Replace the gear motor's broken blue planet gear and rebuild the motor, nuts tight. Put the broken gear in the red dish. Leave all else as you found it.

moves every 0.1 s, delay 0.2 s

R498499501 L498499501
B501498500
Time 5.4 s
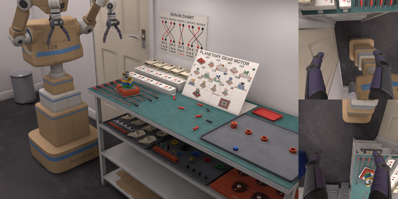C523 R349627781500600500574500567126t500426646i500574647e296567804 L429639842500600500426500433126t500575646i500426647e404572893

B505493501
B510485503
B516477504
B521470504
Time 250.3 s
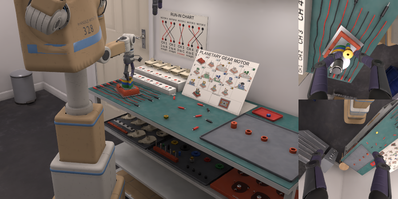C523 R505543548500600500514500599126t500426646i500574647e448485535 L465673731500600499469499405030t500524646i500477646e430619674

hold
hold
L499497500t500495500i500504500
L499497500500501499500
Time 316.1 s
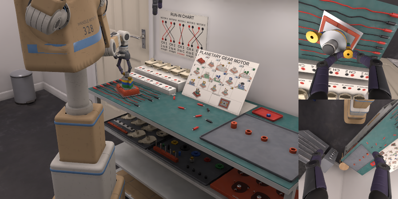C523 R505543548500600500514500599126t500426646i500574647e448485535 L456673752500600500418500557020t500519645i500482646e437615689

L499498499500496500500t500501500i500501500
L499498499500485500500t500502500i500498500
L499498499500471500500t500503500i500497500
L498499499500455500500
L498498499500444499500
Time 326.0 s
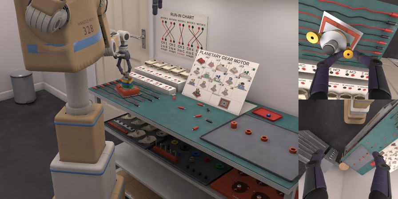C523 R505543548500600500514500599126t500426646i500574647e448485535 L456673752501600500419501558021t500519646i500482647e438615689

L498499499500454500500
L498499499500444500500
L498498499500440500500i500498500
L499498499500439500500
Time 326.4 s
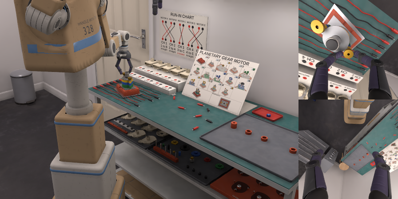C523 R505543548500600500514500599126t500426646i500574647e448485535 L456673752500600500402500522028t500523646i500478647e437615688

L499499499500438500500
L498499499500439500500
L498498499500438499500
L499498499500443499500
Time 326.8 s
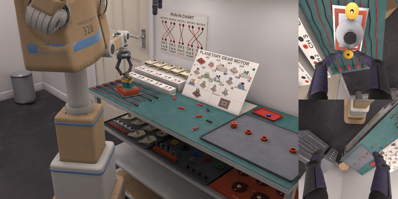C523 R505543548500600500514500599126t500426646i500574647e448485535 L456673751500600499421500439031t500524646i500477647e436616687

L499498499500463500500
hold
L499498499501498500500
hold
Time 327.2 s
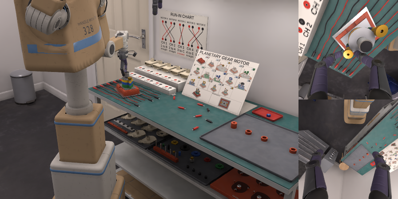C523 R505543548500600500514500599126t500426646i500574647e448485535 L455673751501600499485500401031t500524646i500476647e435615688

L499499499500500500500
hold
hold
L499498499
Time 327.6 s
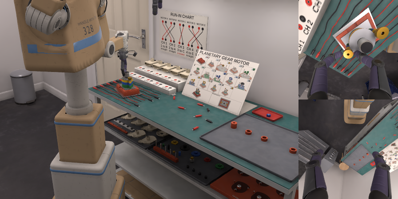C523 R505543548500600500514500599126t500426646i500574647e448485535 L455673751501600500487500401031t500524646i500476647e435616687

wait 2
L499498499500501500500t500495500i500505500
hold
L498499499500502501500t500498499i500504499
L498499499501504501500t500490496i500515494
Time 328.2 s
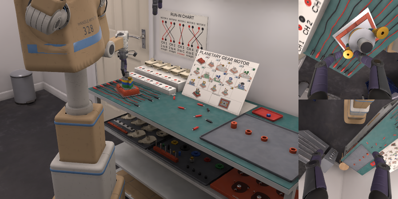C523 R505543548500600500514500599126t500426646i500574647e448485535 L456673751500600500486500401026t500521646i500479647e435616687

L499498499501515500500t500483493i500525489
L499498499500529500500t500480492i500530486
L499498500500544500500t500480491i500530485
L500498499500555500500t500481492i500529486
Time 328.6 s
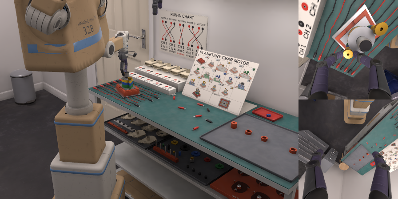C523 R505543548500600500514500599126t500426646i500574647e448485535 L455673751500600500472500404020t500518645i500482646e434616687

L500498499500560500500t500482493i500527488
L500498499499561500500t500483493i500526488
L500498499499563500500t500484493i500525489
L500498499500561500500t500484494i500524490
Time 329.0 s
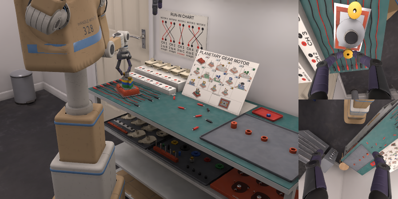C523 R505543548500600500514500599126t500426646i500574647e448485535 L455673752500600500412500453020t500518645i500482646e435616686

L499498499500561500500t500485494i500523490
L499498499500558500500
L499498499500537500500i500522491
L499498499500513500500t500486494i500521491
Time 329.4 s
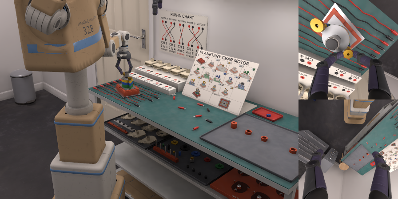C523 R505543548500600500514500599126t500426646i500574647e448485535 L456673752500600500408500540020t500518645i500482646e437615688

hold
hold
hold
hold
hold
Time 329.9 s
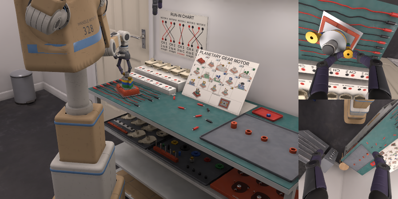C523 R505543548500600500514500599126t500426646i500574647e448485535 L456673752500600500419500558020t500519645i500482646e437615689

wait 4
Lt500489496i500516494
L499498499500498500500t500497499i500505499
L499498499500485500500t500501500i500499500
L499498499500470500500t500503500i500497500
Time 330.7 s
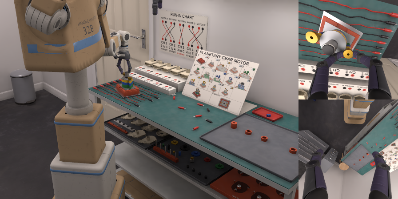C523 R505543548500600500514500599126t500426646i500574647e448485535 L456673752500600500418500558020t500519645i500482646e437615689

L499499499500454500500
L498499499501444500500
L498498499501439499500
L499498498501439499500t500501500i500498500
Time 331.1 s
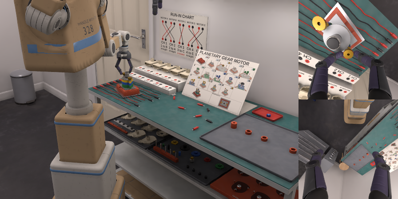C523 R505543548500600500514500599126t500426646i500574647e448485535 L456673752499600500401500511026t500522646i500479646e437615688

L499498499500438499500
L498498499500439500500t500501500
L498498499500438500500t500501500
L499499499500444500500
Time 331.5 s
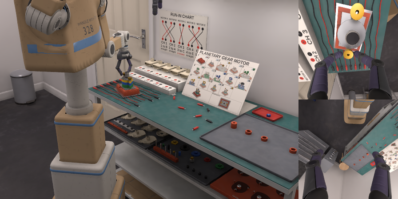C523 R505543548500600500514500599126t500426646i500574647e448485535 L456673752500600500429500430029t500523646i500477646e435616687

L499499499500463500500
L499498499501485500500
hold
hold
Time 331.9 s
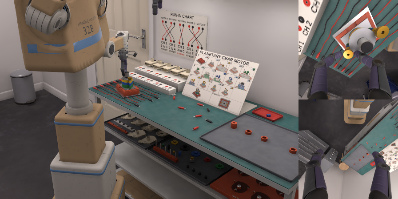C523 R505543548500600500514500599126t500426646i500574647e448485535 L455673751500600500487500401030t500524646i500477646e435615688

hold
hold
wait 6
L498499499499501499500t500496500i500504500
hold
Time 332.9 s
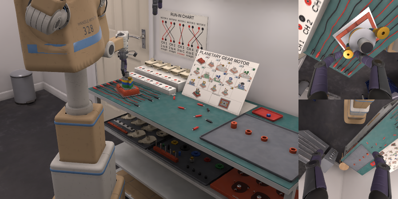C523 R505543548500600500514500599126t500426646i500574647e448485535 L455673751500600500487500401030t500524646i500477646e434616687

L499498499500501500500t500496500i500504500
L499498499500504500500i500504499
L499498499500515500500t500488496i500518493
L499499499500529500500t500480491i500531485
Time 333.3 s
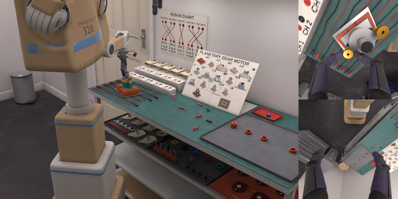C523 R505543548500600500514500599126t500426646i500574647e448485535 L455673751500600500485500401024t500520646i500480646e435615688

L499498499500545500500t500479490i500532484
L499498499500555500500t500480491i500530485
L499498499500560500500t500481492i500529487
L499498499500561500500t500482493i500528488
